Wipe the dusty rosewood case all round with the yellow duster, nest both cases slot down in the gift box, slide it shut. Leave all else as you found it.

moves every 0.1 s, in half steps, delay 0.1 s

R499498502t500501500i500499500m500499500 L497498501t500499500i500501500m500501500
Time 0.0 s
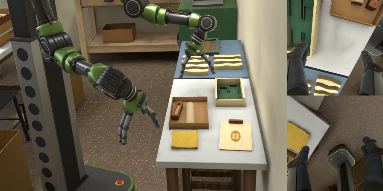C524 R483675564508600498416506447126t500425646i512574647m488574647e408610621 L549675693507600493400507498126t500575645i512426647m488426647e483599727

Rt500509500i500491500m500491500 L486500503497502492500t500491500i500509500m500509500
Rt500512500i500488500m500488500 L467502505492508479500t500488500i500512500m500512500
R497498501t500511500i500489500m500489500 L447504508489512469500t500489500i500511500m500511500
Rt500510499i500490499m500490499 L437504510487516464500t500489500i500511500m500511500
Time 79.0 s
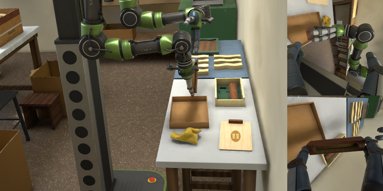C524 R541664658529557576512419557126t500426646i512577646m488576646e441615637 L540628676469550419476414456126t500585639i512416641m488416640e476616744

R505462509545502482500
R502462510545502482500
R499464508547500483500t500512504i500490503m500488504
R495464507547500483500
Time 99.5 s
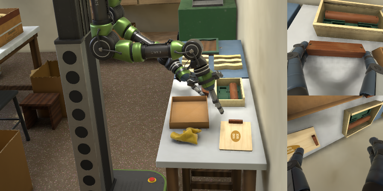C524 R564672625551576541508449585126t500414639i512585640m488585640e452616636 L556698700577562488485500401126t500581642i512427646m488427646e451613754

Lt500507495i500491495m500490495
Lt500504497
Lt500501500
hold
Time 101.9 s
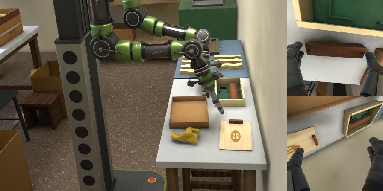C524 R564672625551576541508449585126t500414639i512585640m488585640e452616636 L557698699501600502486502401126t500585640i512417641m488416641e481615741

hold
L504500502500496500500t500496503i500506504m500504503
R500498500 L507500503500494500500
L506500502500494500500t500496503i500506504m500505503
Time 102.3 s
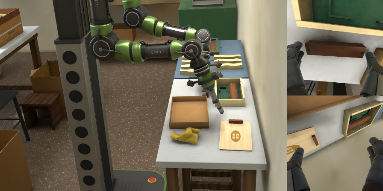C524 R564672625551576541508449585126t500414639i512585640m488585640e452616636 L558698699500600502487502401126t500583641i512419643m488418642e481615741

Lt500494503i500507503m500506503
Lt500493503i500508502m500506503
Lt500498501i500507501
Li500499500m500504502
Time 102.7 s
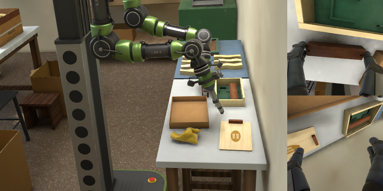C524 R564672625551576541508449585126t500414639i512585640m488585640e452616636 L558698700500600502489502401126t500578644i512425646m488424645e482615741

Li500503501m500499500
Lt500494503i500506503m500502501
Lt500489504i500511503m500505501
Lt500487505i500511504m500509503
hold
Lt500487505i500512503m500508503
hold
R503504499491502501500 L499484502
R509510493478506501500 L499456502
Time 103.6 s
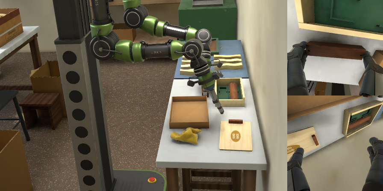C524 R564672625551576541508449585126t500414639i512585640m488585640e452616636 L558698700500600502489502401126t500577644i512427646m488426646e481615741

R517516490465508500500 L503430497499500497500
R522518485458510502500 L509414489498500495500
R525520482457510503500 L528424471497502488500
R528524480456510505500 L555444448494504478500
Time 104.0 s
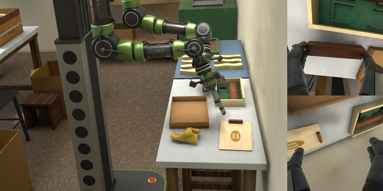C524 R567675623552582523512466593126t500414639i512585640m488585640e455616635 L559687699502600501489501401126t500577644i512427646m488426646e479615742

R537530475456510507500 L576472430492506468500
R546538470457510510500 L584490421491506466500
R540534472465508511500 L570512432491506470500
R525520482479504508500 L545536456493504480500
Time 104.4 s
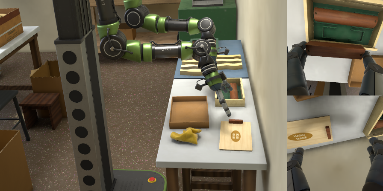C524 R573681617549587499519491598126t500414639i512585640m488585640e466615635 L572682687519598497486499401126t500577644i512427646m488426646e486614738

L519544480
R498500499 L504532495
hold
hold
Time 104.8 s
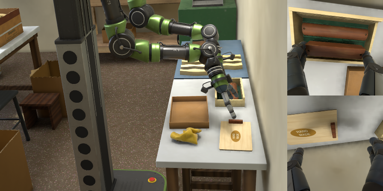C524 R576683616546588493520498598126t500414639i512585640m488585640e469615636 L577688683525597495485498401126t500577644i512427646m488426646e488614737

hold
hold
hold
hold
